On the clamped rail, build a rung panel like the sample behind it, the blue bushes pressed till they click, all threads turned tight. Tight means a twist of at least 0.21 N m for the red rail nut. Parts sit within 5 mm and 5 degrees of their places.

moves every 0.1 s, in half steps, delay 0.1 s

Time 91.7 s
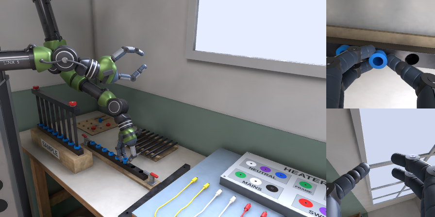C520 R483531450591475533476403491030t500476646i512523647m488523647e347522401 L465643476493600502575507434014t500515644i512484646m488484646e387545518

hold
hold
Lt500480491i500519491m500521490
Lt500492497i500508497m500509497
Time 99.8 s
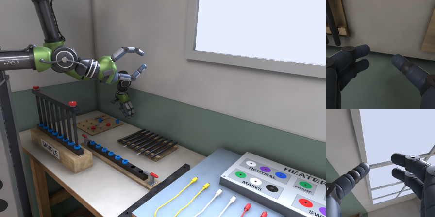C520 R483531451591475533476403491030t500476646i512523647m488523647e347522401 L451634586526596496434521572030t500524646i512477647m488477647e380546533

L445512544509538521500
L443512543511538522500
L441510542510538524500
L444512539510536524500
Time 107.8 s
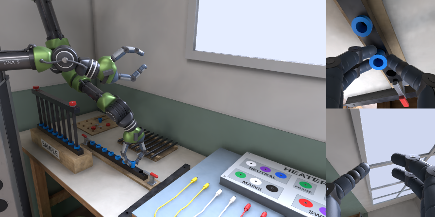C520 R483531450591475533476403491030t500476646i512523647m488523647e347522401 L474641469499598480595507531014t500515644i512486646m488483646e392543512

L497502505
L497502505
L497502500504500501500
L498504499509500504500
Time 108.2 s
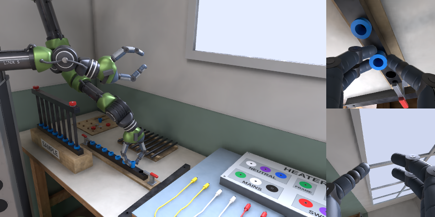C520 R483531450591475533476403491030t500476646i512523647m488523647e347522401 L474641470499598480595507531014t500515644i512486646m488483646e392543513

L501504496515500506500
L502506494520500507500t500482492m500520491
L502506494518500505500i500511495m500521491
L501504496514500505500i500512495
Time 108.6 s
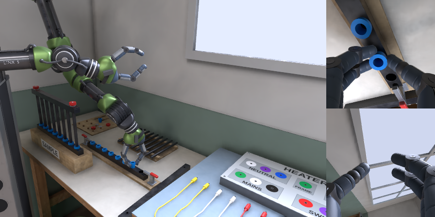C520 R483531450591475533476403491030t500476646i512523647m488523647e347522401 L474642469496599488595507532014t500515644i512486646m488483646e396541509

L500500497508500503500t500481491
hold
hold
hold
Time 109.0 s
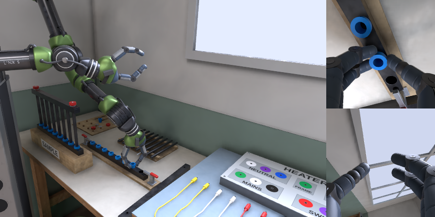C520 R483531450591475533476403491030t500476646i512523647m488523647e347522401 L474643469494600495594507532013t500515644i512487645m488483646e400539506

Lt500488495i500507497m500513495
Lt500498499i500501499m500502499
Lt500501500i500499500m500499500
Lt500502500i500498500m500498500
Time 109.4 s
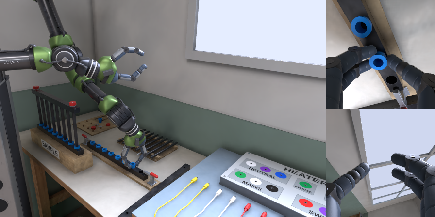C520 R483531450591475533476403491030t500476646i512523647m488523647e347522401 L474643469494600495594507532016t500516644i512485646m488481646e400539506

Lt500503500i500497500m500497500
Lt500503500i500497500m500497500
Lt500503500i500497500m500497500
Li500496500m500499500
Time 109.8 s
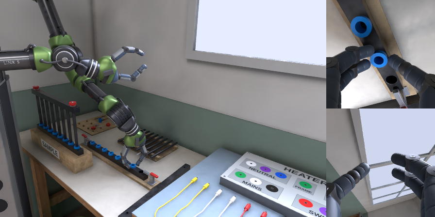C520 R483531450591475533476403491030t500476646i512523647m488523647e347522401 L474643469494600495594507532022t500520644i512482646m488478646e400539506

L499496502t500503501i500496501
L499488502
L502480501501500498500t500502501i500498501
L508478503502500497500t500502500
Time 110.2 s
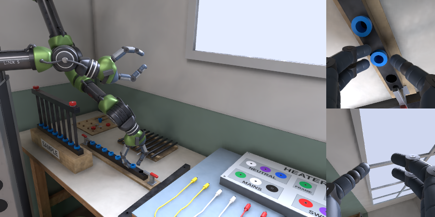C520 R483531450591475533476403491030t500476646i512523647m488523647e347522401 L474642469494600495595507532028t500523645i512478646m488477646e400539506

L515484503505500493500t500501500i500499500
L519492504507500493500
L519500504507500493500
L516504502505500493500
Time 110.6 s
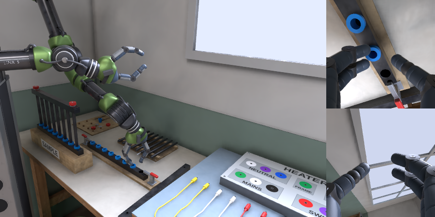C520 R483531450591475533476403491030t500476646i512523647m488523647e347522401 L477639469498600498595503532029t500524645i512478647m488477646e399539506

L508510503
L502514501501500498500
L499516502
L497520500
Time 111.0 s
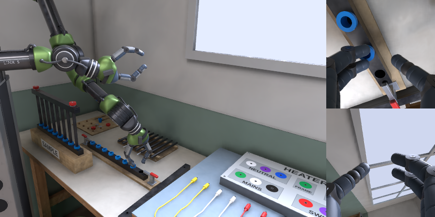C520 R483531450591475533476403491030t500476646i512523647m488523647e347522401 L479641469500600500595500532030t500524645i512477646m488477646e402538504

L499522502i500500501m500500501
L499524502
L500524503i500499502m500499502
hold
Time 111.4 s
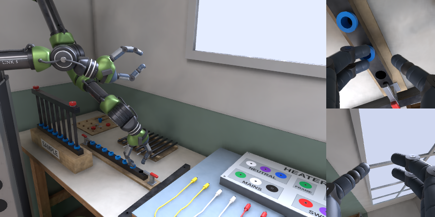C520 R482530451591474533476403491030t500476646i512523647m488523647e347522401 L479641469499600500595501532029t500524645i512477645m488477645e404537503

Li500499503m500499503
hold
hold
L498500503501496496500i500499503m500499503
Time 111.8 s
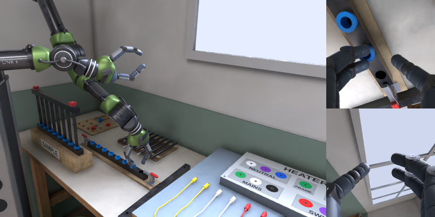C520 R482530451591474533476403491030t500476646i512523647m488523647e347522401 L479641469498600499595502531030t500524645i512477645m488477645e405536503

L496478509501492496500
L485468528502480497500i500498503m500498503
L470464550502470497500i500500501m500500501
L457476568501460498500i500501499m500501499
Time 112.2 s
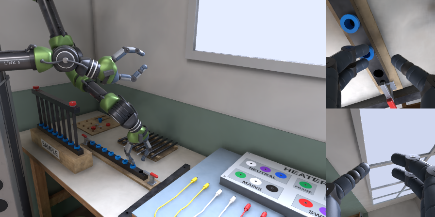C520 R484531450591475533476403491030t500476646i512523647m488523647e347522401 L478638472499600500592501538031t500524645i512476648m488476648e400539506

L454488573500456497500
L457496575501454498500i500501498m500501498
L458500573500454500500i500500499m500500499
L461502573500456500500
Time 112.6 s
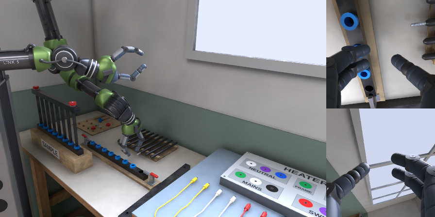C520 R483530451591475533476403491030t500476646i512523647m488523647e347522401 L470636485500600500579500562029t500524645i512477647m488477647e390544513

L459502572500456500500
L459502572502456501500
L459500572502454501500
L459500572500454500500
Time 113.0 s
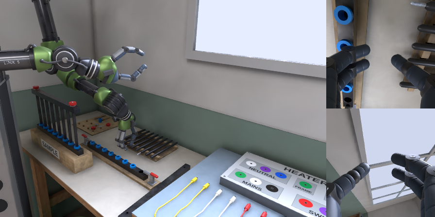C520 R483531450591475533476403491030t500476646i512523647m488523647e347522401 L463636498500600500559500581029t500524645i512477647m488477647e383546519

L458500573500454500500
L458502573500456500500
L459500572502456501500
L458502571502456501500
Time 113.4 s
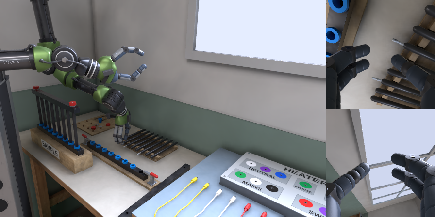C520 R483530451591475533476403491030t500476646i512523647m488523647e347522401 L456636511500600499533501594029t500524645i512477647m488477647e376546523

L458500571502454501500
L459500572500454500500
L459500572500456500500
L459502572500456500500
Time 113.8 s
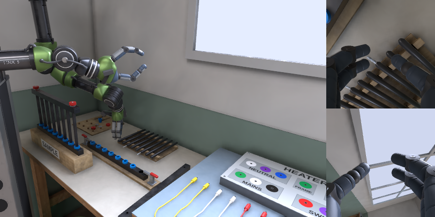C520 R483531451591475533476403491030t500476646i512523647m488523647e347522401 L448636524500600499505501600029t500524645i512477647m488477647e371547526

L459502572502456501500
L459500572502454501500
L459500572502454501500
L457500572502454501500
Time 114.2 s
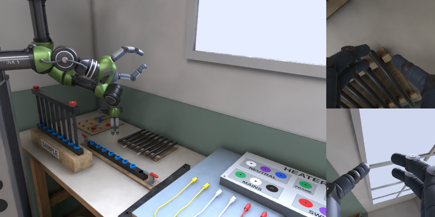C520 R483530451591475533476403491030t500476646i512523647m488523647e347522401 L441636537500600499477501597029t500524645i512477647m488477647e367547527

L459500572502456501500
L459500572502456501500
L459502572501456498500
L459502572501456498500
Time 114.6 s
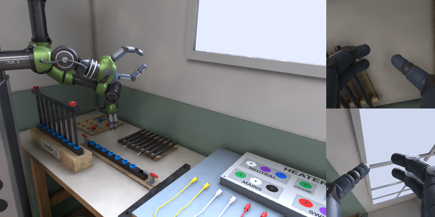C520 R483530451591475533476403491030t500476646i512523647m488523647e347522401 L434636550500600499451501587029t500524645i512477647m488477647e364547526

L459500572502456501500
L459500572502454501500
L459500572502454501500
L459500572502454501500
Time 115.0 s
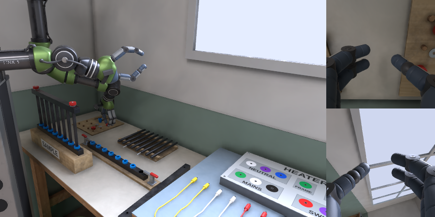C520 R483530451591475533476403491030t500476646i512523647m488523647e347522401 L427637563500600499428501570029t500524645i512477647m488477647e364547525

L459500572502456501500
L459500572502456501500
L459500572502456501500
L459500572500456500500
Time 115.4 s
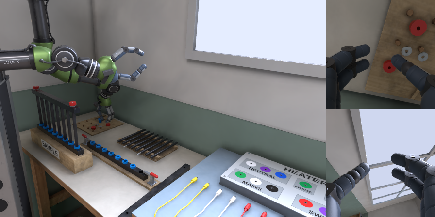C520 R483531451591475533476403491030t500476646i512523647m488523647e347522401 L419637576500600500412500547029t500524645i512477647m488477647e367547525

L459500572500454500500
L459500572502454501500
L459500572502456501500
L461500570502456501500
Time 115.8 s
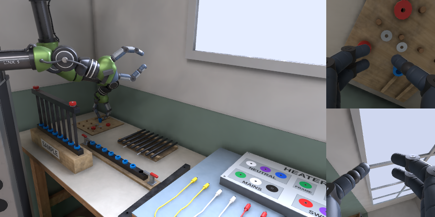C520 R483531451591475533476403491030t500476646i512523647m488523647e347522401 L412637590501600500402501520029t500524645i512477647m488477647e372547530

L461504566500458500500
L470520553502466501500
L479536534500478503500
L490532515
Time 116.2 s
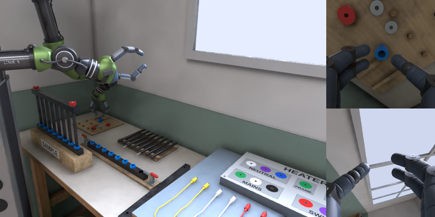C520 R483530451591475533476403491030t500476646i512523647m488523647e347522401 L406639601500600500400500496029t500524645i512477647m488477647e377546538

L497516505500496500500
hold
hold
hold
